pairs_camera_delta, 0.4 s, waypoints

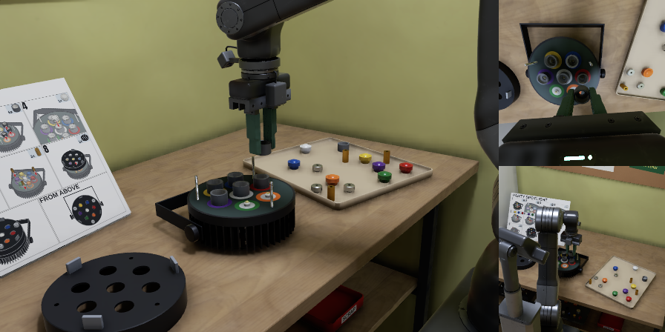R 23 -38 863, 4 94 35, 67 -28 68, 29. Base. Camera 414, -4 -94 -34

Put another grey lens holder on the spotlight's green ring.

position x=-28 y=+37 z=-61 rotation rx=-0.3 ry=+0.0 rz=+0.3 grip=-29 | base forward=+0 left=+0 turn_left=+0.0
